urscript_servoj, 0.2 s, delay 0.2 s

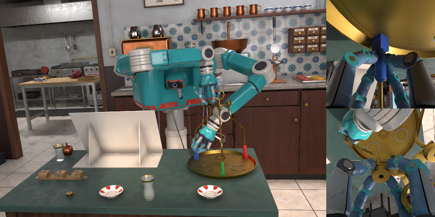R joints 95 26 -72 102 -89 88 -77, 375 18 295, 10 5 -99, 99 -13 9, 26, tips 0 -19 123, 20 0 123, 0 20 123, -20 0 123. L joints 78 28 -110 104 -103 18 124, 304 -27 52, -14 -60 -79, 82 38 -43, 11, tips 0 13 122, 15 0 122, 0 -12 123, -12 0 123. Torso joints 486. Base. Camera 1558 -651 575, -91 34 -22, 36 93 -7
servoj([1.6651, 0.4486, -1.2537, 1.7853, -1.5521, 1.5309, -1.3413]) # right
rq_move(203) # right
set_thumb([0.000, -0.019, 0.123]) # right
set_index([0.020, 0.000, 0.123]) # right
set_middle([0.000, 0.020, 0.123]) # right
set_ring([-0.020, 0.000, 0.123]) # right
servoj([1.3609, 0.4960, -1.9122, 1.8138, -1.7928, 0.3099, 2.1601]) # left
rq_move(232) # left
set_thumb([0.000, 0.013, 0.122]) # left
set_index([0.015, 0.000, 0.122]) # left
set_middle([0.000, -0.012, 0.123]) # left
set_ring([-0.012, 0.000, 0.123]) # left
set_torso([0.486])
set_base([0.000, 0.000, 0.0000])

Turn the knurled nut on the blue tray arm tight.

servoj([1.6652, 0.4497, -1.2545, 1.7816, -1.5476, 1.5289, -0.9649]) # right
rq_move(243) # right
set_thumb([0.000, -0.014, 0.121]) # right
set_index([0.012, 0.000, 0.120]) # right
set_middle([0.000, 0.012, 0.120]) # right
set_ring([-0.011, 0.000, 0.120]) # right
servoj([1.3494, 0.4928, -1.9158, 1.8020, -1.7994, 0.3014, 2.1544]) # left
rq_move(254) # left
set_thumb([0.001, -0.003, 0.112]) # left
set_index([-0.017, -0.002, 0.097]) # left
set_middle([0.003, 0.020, 0.097]) # left
set_ring([0.021, -0.002, 0.096]) # left
